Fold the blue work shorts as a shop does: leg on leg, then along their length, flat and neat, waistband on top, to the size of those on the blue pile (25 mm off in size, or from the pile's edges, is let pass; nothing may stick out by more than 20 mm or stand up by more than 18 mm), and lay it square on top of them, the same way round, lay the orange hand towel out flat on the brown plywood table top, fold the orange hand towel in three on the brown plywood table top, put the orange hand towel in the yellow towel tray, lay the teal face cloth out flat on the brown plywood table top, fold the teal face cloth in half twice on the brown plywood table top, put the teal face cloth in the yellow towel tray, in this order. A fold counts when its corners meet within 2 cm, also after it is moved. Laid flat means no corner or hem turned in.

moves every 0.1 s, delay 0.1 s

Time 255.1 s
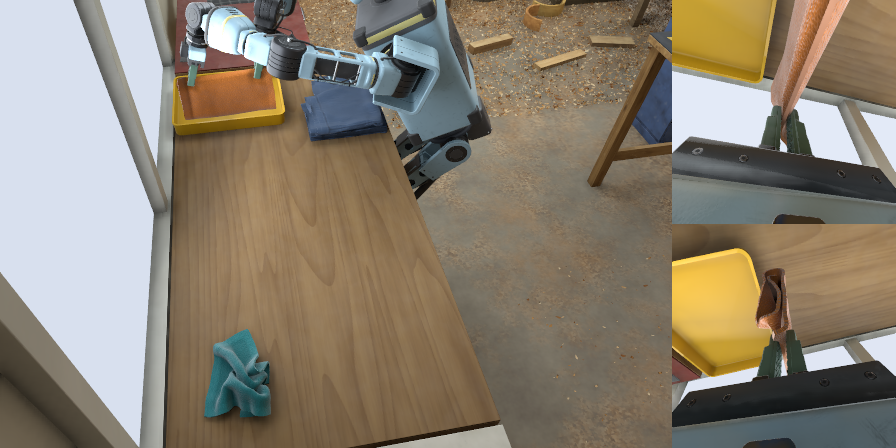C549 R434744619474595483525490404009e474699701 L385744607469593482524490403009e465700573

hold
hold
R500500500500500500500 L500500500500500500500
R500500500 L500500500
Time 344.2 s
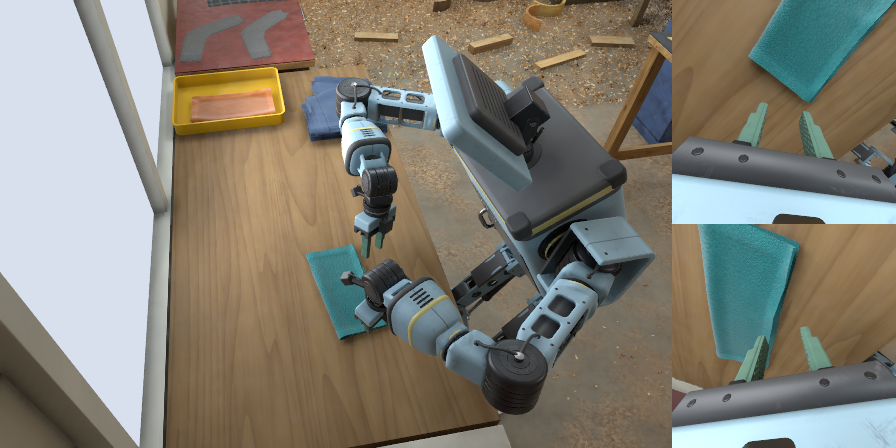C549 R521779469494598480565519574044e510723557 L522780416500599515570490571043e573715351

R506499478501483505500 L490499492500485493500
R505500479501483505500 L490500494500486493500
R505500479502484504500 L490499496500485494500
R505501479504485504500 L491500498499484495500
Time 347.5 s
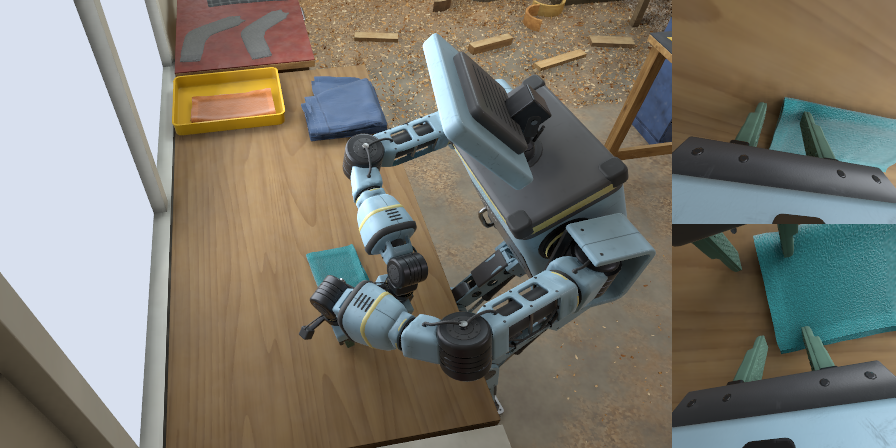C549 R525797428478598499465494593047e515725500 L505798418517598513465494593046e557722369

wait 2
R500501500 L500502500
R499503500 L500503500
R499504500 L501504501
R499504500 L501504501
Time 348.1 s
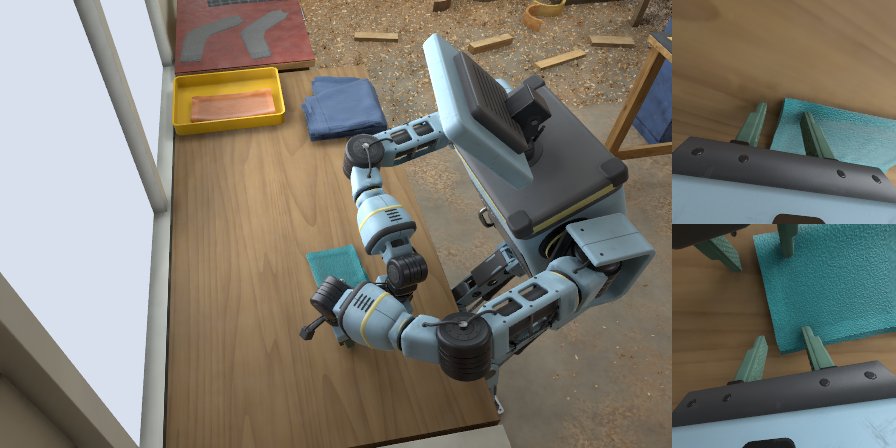C549 R525798428478598499465494593047e515725500 L505799418517598513465494593046e557722369

R499504500 L501504501
R499504499 L500504500
L500504500
R499503500
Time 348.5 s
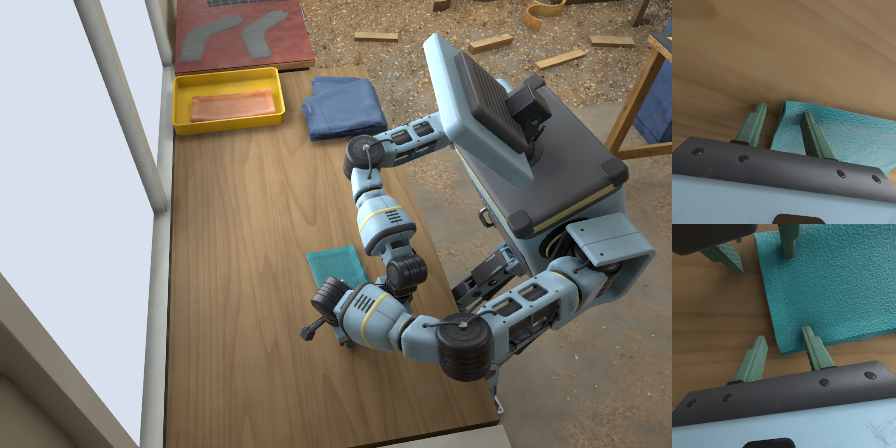C549 R525799428478598499465493593047e515726499 L506800418517598513465493593046e557723370

hold
L501504500
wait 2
R499503500499500500494 L500503501499500499495
R498503502 L500503503
R498503503499500499491 L499504503500501499493
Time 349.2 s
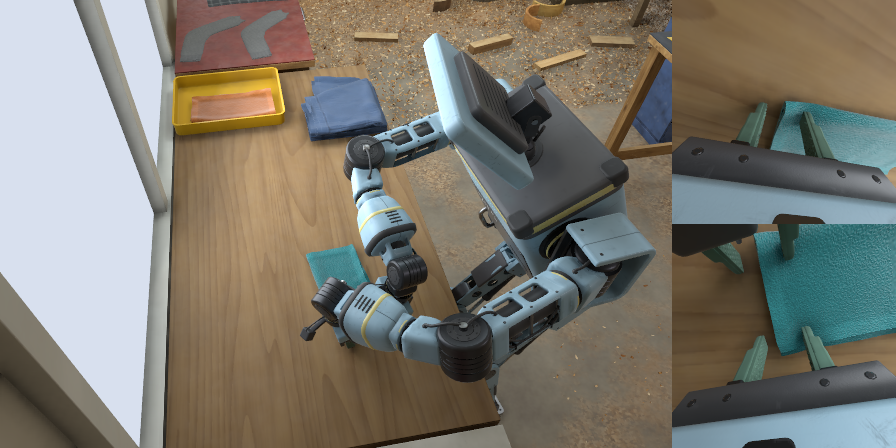C549 R525799428478598499465493593044e515726499 L505800419517598514465493593041e557723370

R497503504500500500500 L499504504
R498504504501500500492 L499504503501500500493
R497504505502500500500 L499503504
R498503504502500501493 L499503503501500500493
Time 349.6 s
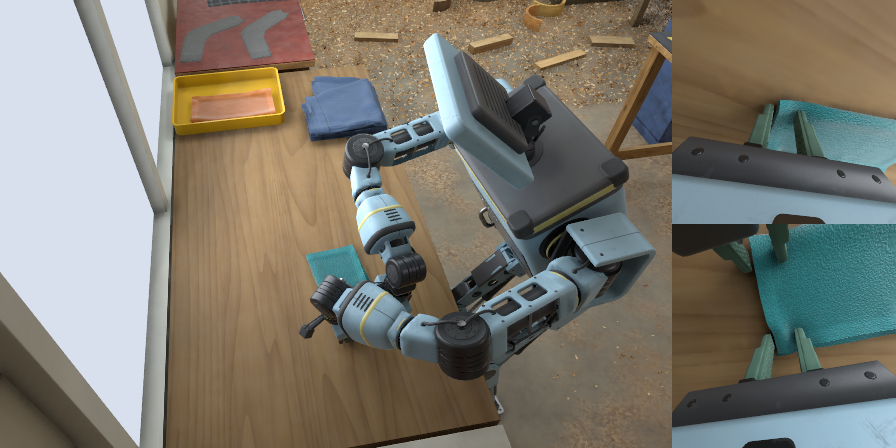C549 R524799429478598499465493593027e515726501 L505800420517598515465492594027e556724370

R498503504502500501500 L499504504502500500500
R498504504503500501493 L499504503503500501493
R498503505504500501500 L499503504504500501500
R498503504503500501494 L499503503503500501495
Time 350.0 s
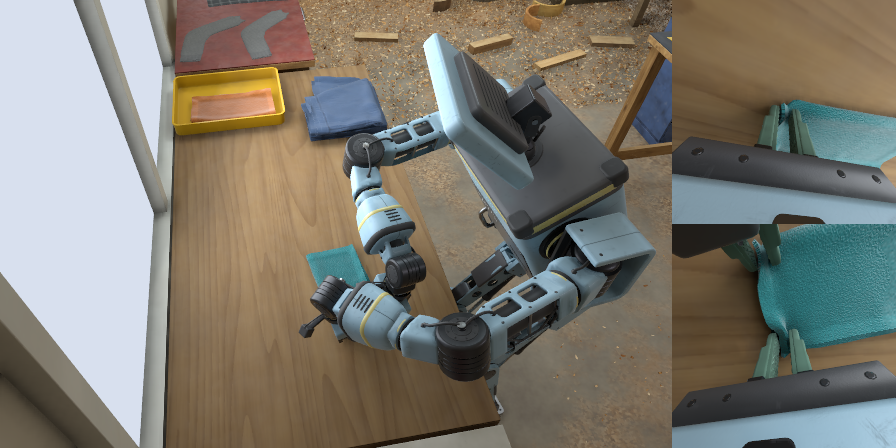C549 R524799431476597503465489593014e515725500 L504800422515597518465488593013e556724370

R498503504502500500500 L498503504
R499503503501500500495 L499504503500500500495
R499504502501500500495
R499504502
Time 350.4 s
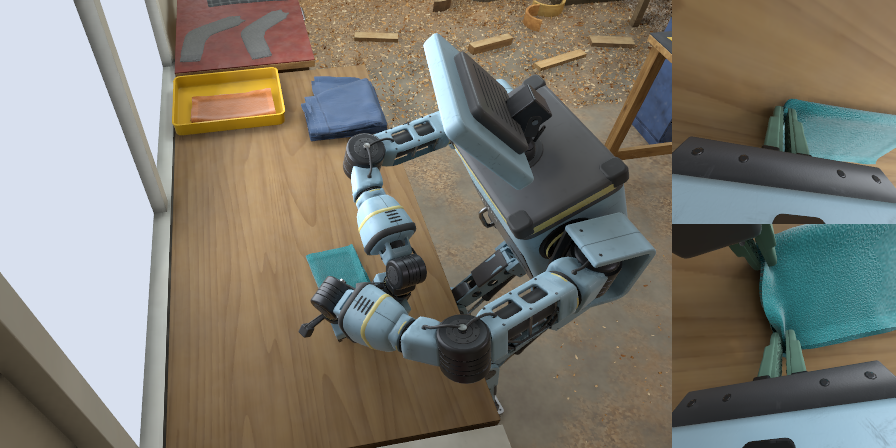C549 R523798432476597506465486593007e515725499 L504800423514597520466485593004e557725370

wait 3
L500503500
hold
L500504500
hold
hold
R498501503498500499500 L499501502499500499500
R497497505496500498500 L498497504496500498500
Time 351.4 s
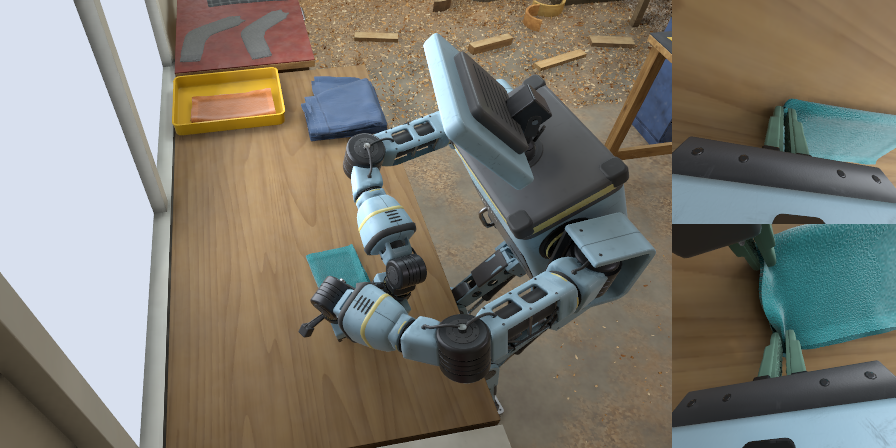C549 R523798432476597506465486593007e515725499 L504800423514597520466486593004e557725370

R497493508494500497500 L497492506493500497500
R497488509491500497500 L496487508491500497500
R497486509490500497500 L496485509490500497500
R496486509490500496500 L496485509490500496500
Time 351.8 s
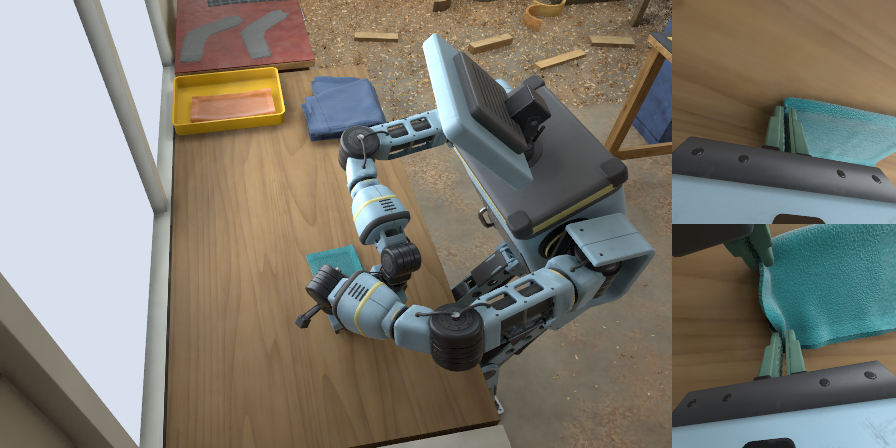C549 R522795435479598497465495594006e512723508 L503796425518598512465495594004e553722376

R496486509490500496500 L497486509490500496500
R496486510490500496500 L497487510490500496500
R497489508492500497500 L498489509491500497500
R498493506495500498500 L498492506494500498500
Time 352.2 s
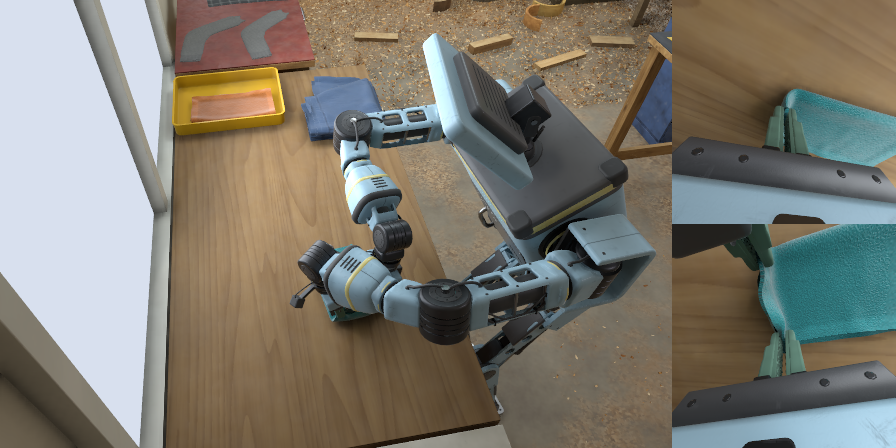C549 R520789439484597482465512593006e508722522 L501790429524597497465511593004e549718387

R499496502497500498500 L499497502497500499500
R500499500499500499500 L500500500
hold
hold
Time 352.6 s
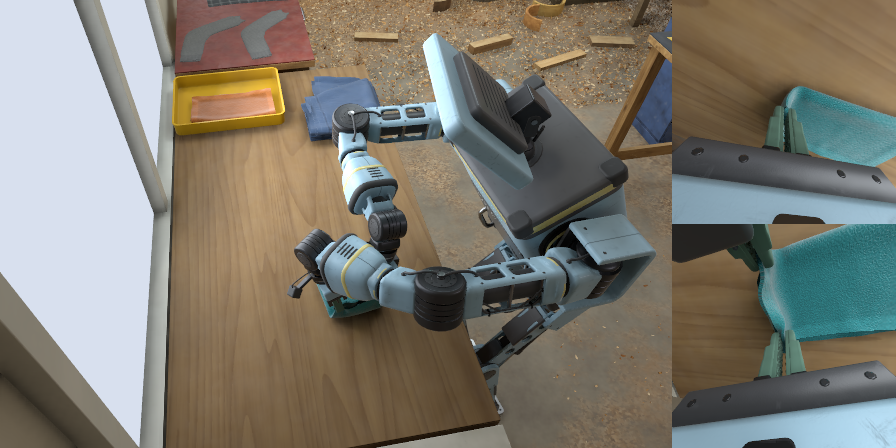C549 R520787440487596477466517592006e508723527 L501788431525596492465517592004e547717391

hold
B501497500
B501491500
B501484500
B501477500
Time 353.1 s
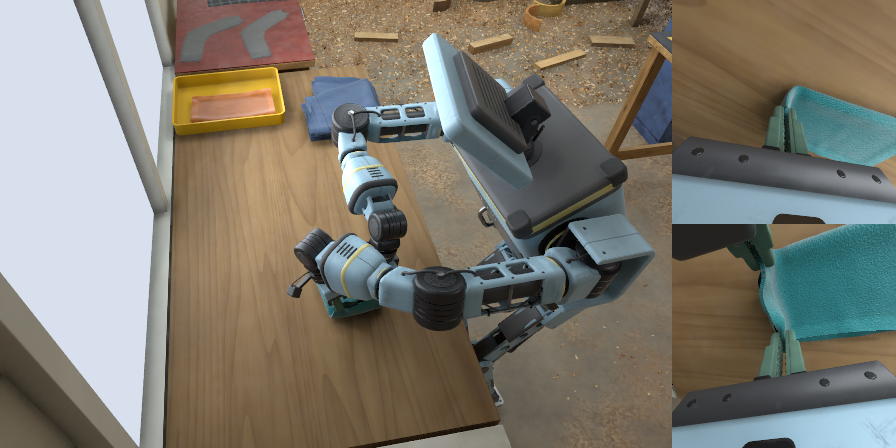C549 R519787441487596477465517592006e507723528 L500788432525596492465517592004e546717393

B502472500
B502469500
B502467500
B502466500
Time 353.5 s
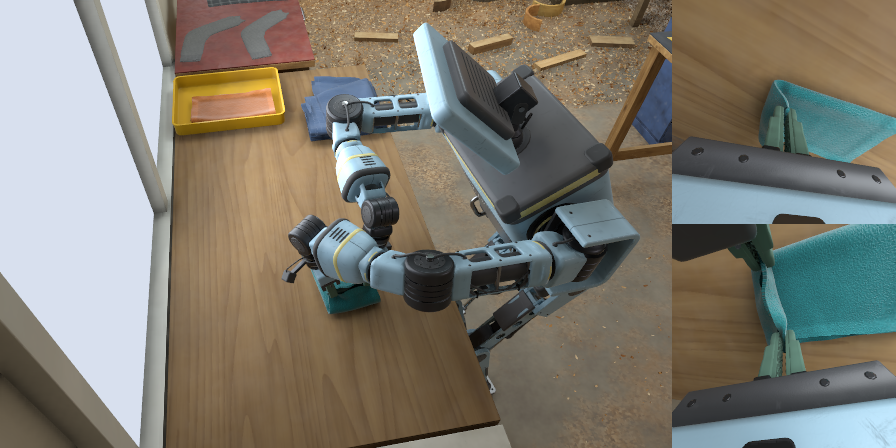C549 R515787453487596477465517592006e503723539 L496788443525596492466517592004e542717404

B502466500
B502468500
B502471500
B502475499
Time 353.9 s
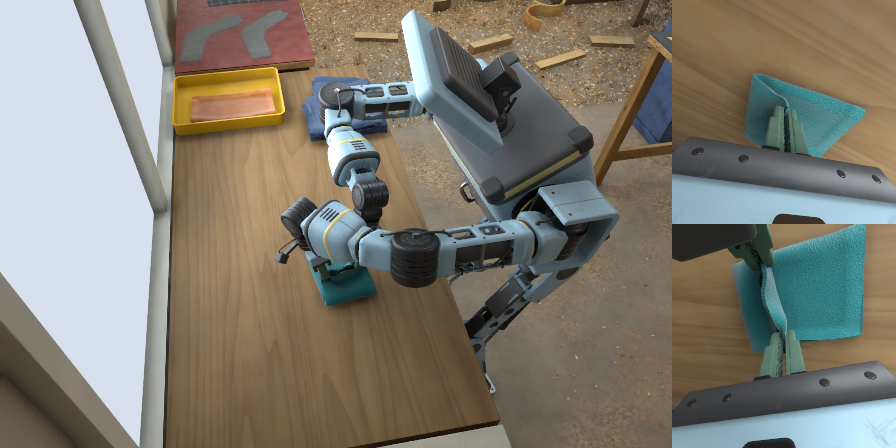C549 R510787467487596477465517592006e498723552 L491788457525596492466517592004e537717417

B501480499
B501486500
B501493500
hold
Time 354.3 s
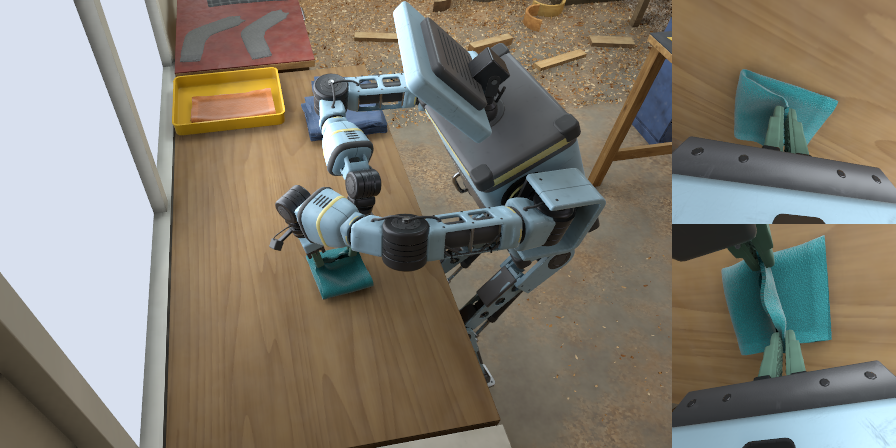C549 R507787476487596477466517592006e495723561 L488788466525596491466517592004e534717426

hold
hold
hold
hold
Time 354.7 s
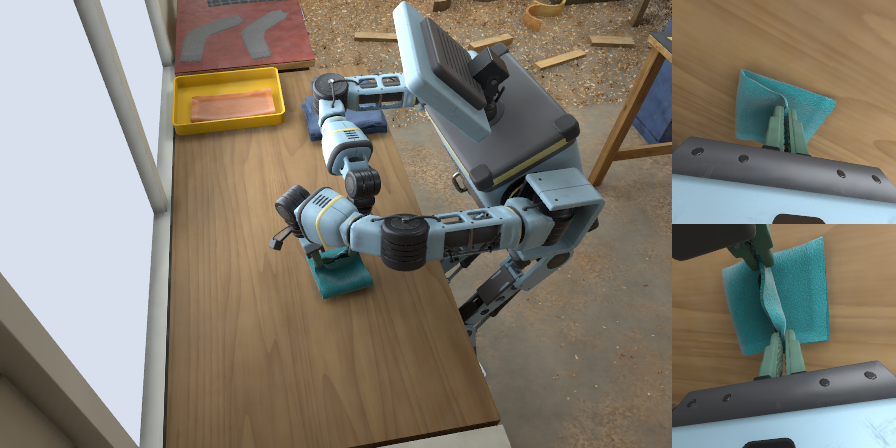C549 R507787475487596477466517592006e494723562 L487788466525596492466517592004e534717426

hold
hold
Le500504499
Le500511497
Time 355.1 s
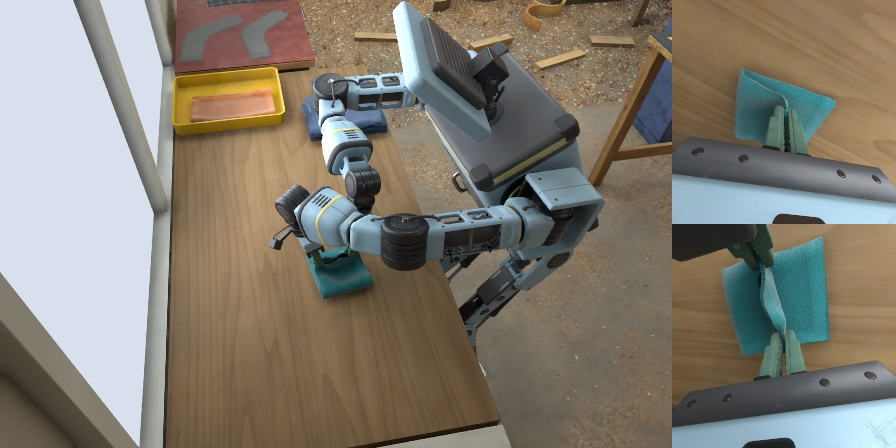C549 R507787476487596477466517592006e494723562 L487788466525596492466517592004e534717426

Le501518495
Le501520495
Le501519497
Le501519498
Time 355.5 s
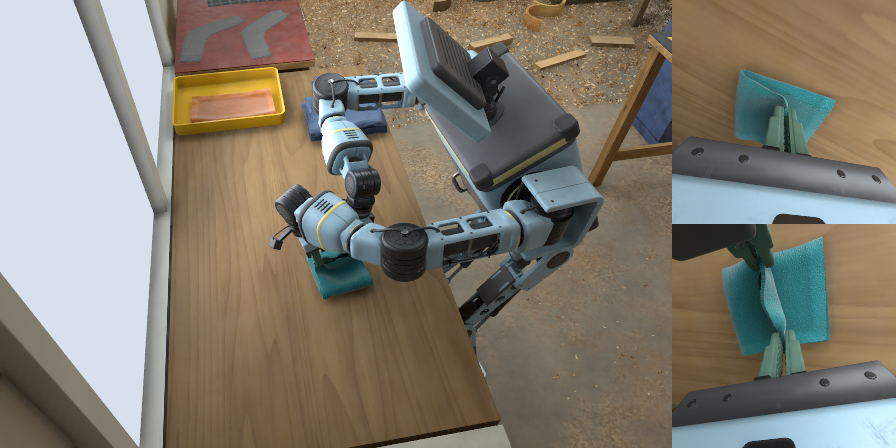C549 R507787476487596477466517592006e494723562 L487788466525596492466517592004e534723425

Le501517500
R500502502498500499500 L501503502497500499500
R500502504495501498500 L500502505494501498500
R500505508491502497500 L500505509491502497500
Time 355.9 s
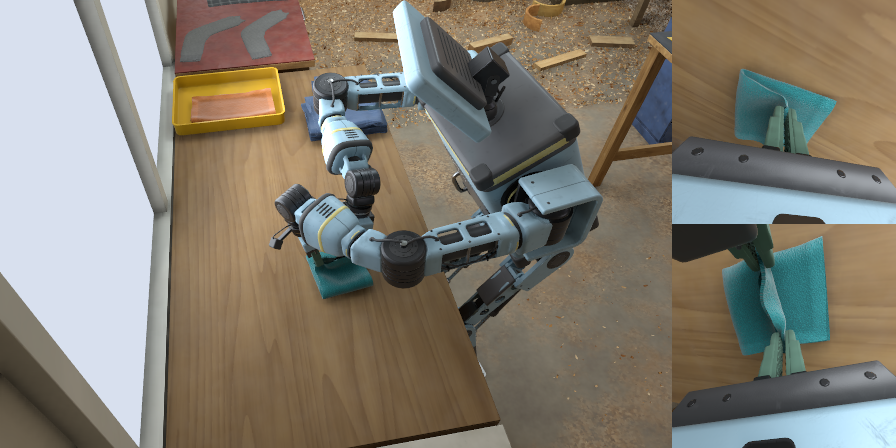C549 R507788476487596475466519592006e494723563 L487788466526596489466520592004e534730425

R499506509489502496500 L499506511489502496500
R498507509489502496500 L499507511489502496500
R498507509490501497500 L498508510490502497500e495499535
R498508509491501497500 L497509509491501497500e497500536
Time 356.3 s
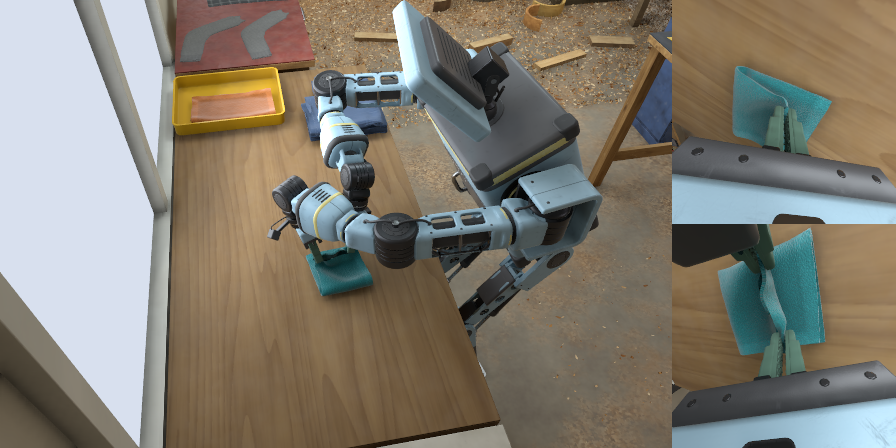C549 R506790480491592461470535589006e494728574 L487791471531592474470535589004e531730438

R497509509491500497500 L496509509492500497500
R497507508493500498500 L497507507493500498500
R498505505496500499500 L498505505495500499500
R499503502498500499500 L499503502
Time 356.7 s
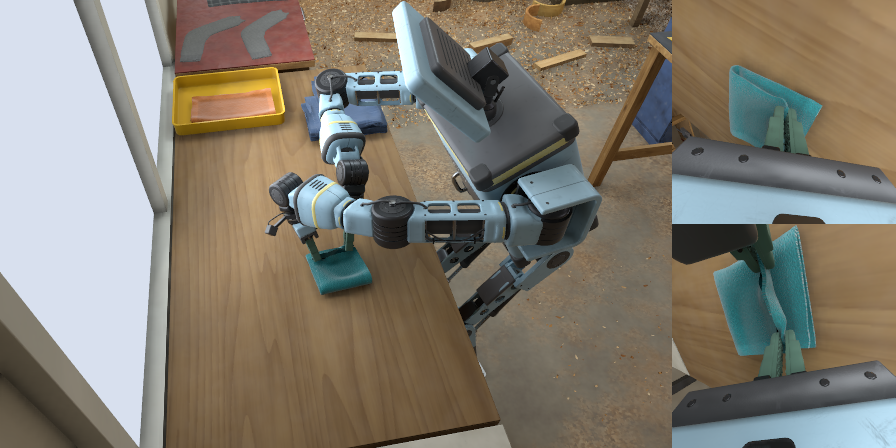C549 R505794484494587451472546584006e496734585 L485794474534587464472546584004e531732453

L500502500
hold
hold
hold
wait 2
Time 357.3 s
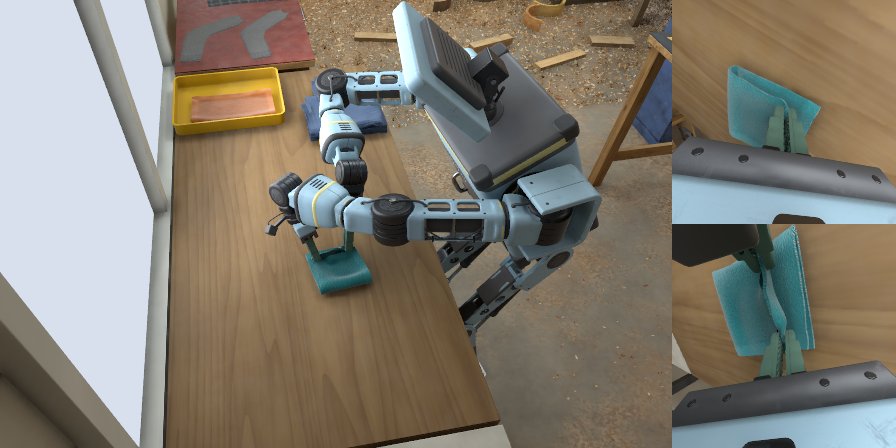C549 R505794484495586450472547584006e497735587 L485795475534586463472547584004e531733456

L501499501
hold
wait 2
R499500502 L499500501
R499500503 Le501505503
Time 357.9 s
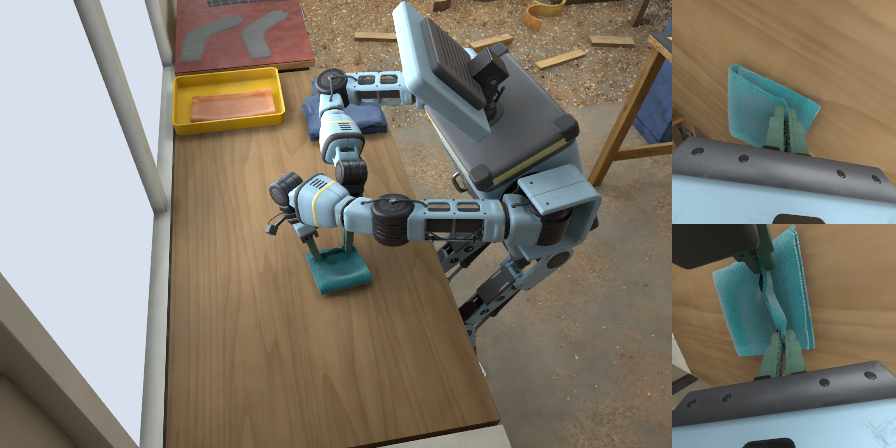C549 R505794484495586450472547584006e497735586 L486795475534587463472547584004e531732456

R499500504
R499500504501500501500 L500501500
R499500503
Le501506500
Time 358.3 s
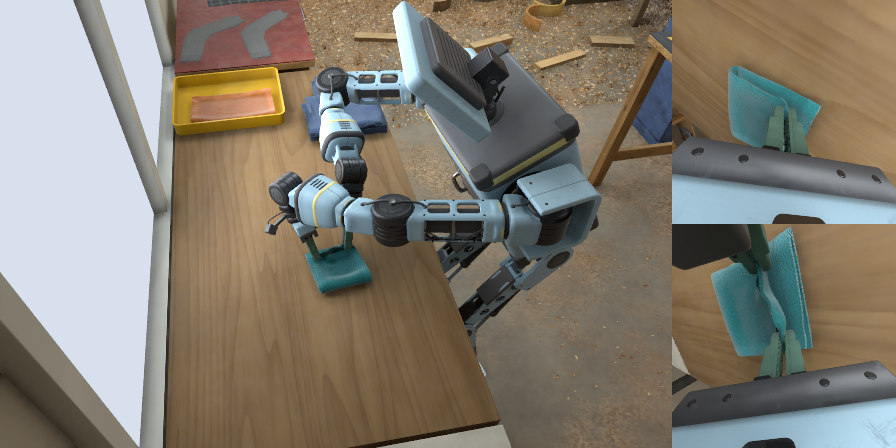C549 R504794485494587451472546584006e497735588 L485795475534587463472547584004e531734456

hold
R499500501 L500500500
R499500502 L499500501
R499500503 L499500502
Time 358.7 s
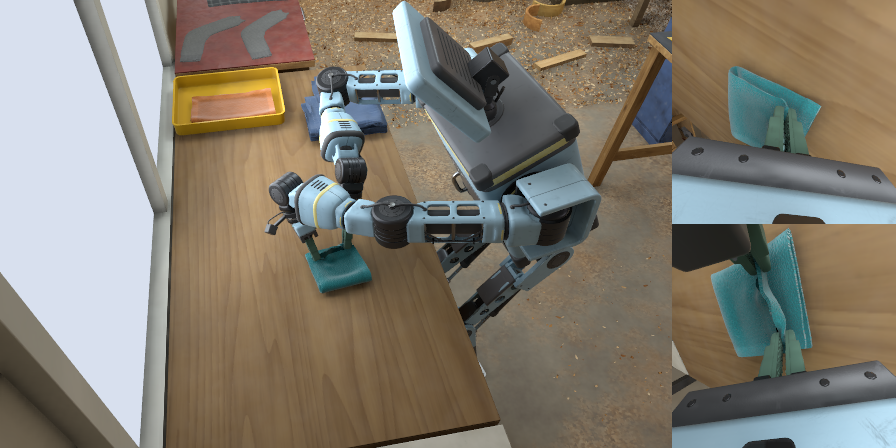C549 R504794486494587451472546584006e497734588 L485795475534587463472547584004e532735456

Le502504501
hold
L500501499500500500500
hold
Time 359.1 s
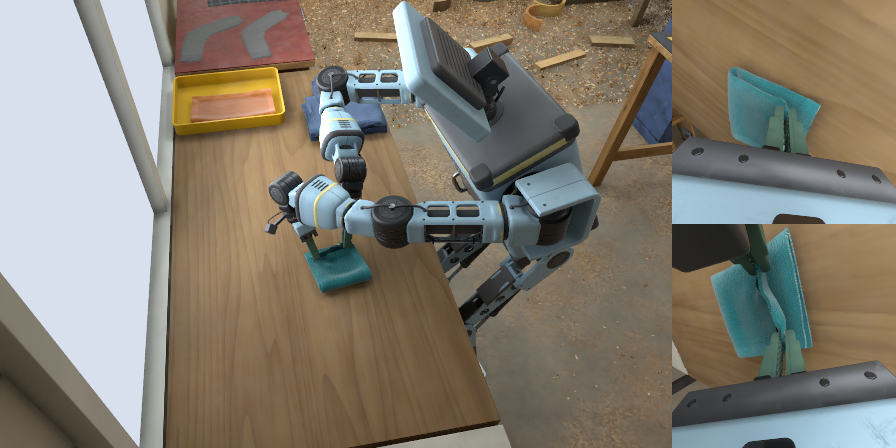C549 R504794487494587451472546584006e497734589 L485795476534587463472546584004e532736457

L500500500
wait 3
R500500500501500500500 L500499500501500500500
R500498500502500500500 L500497500502500500500
R500495499503500501500 L500495499503500501500
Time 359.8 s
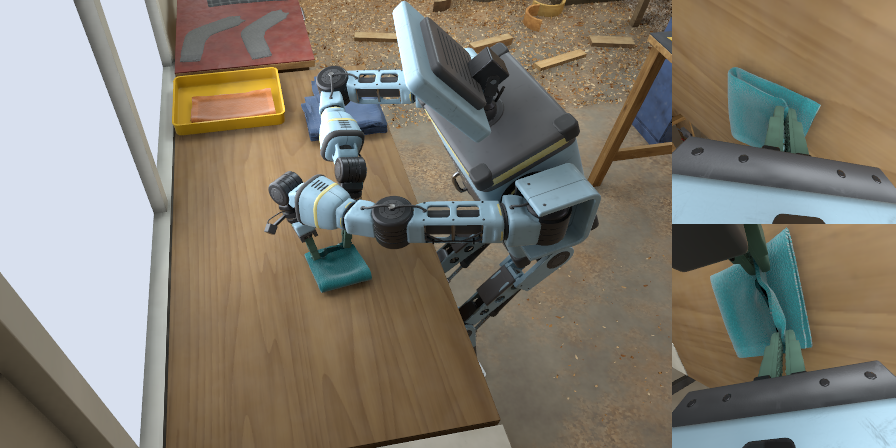C549 R504794487494587452472545585006e497734589 L485795476534587464472545584004e532736457

R500491499505500502500 L500492500505500502500
R500489499507500502500 L500489500507500502500e499491477
R499487500508500502500 L500486501509500503500e498487475
R499487502509500503500 L499486502509500503500e499485478
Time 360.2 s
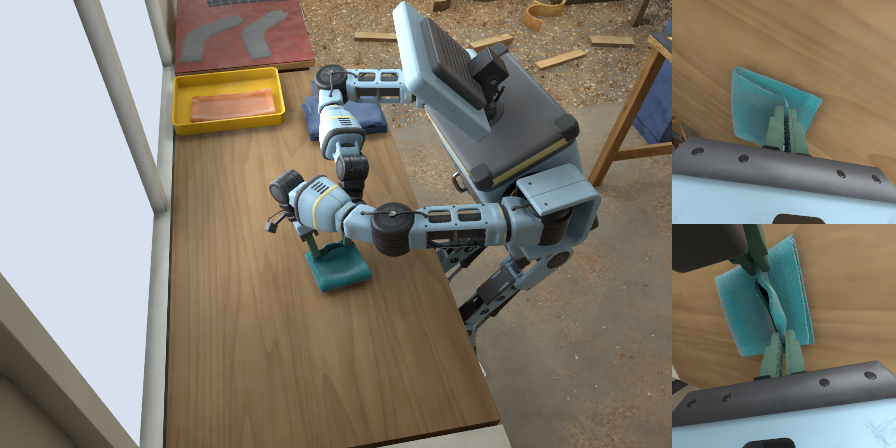C549 R504790486492591459471537588006e496730585 L485791476531591472471537588004e531734450

R499490504507500503500 L499490504507500502500e500489487
R498495506505500501500 L498495506505500501500e500493496
R497499509 L497499508
R497502508500500500500 L497502509500500500500
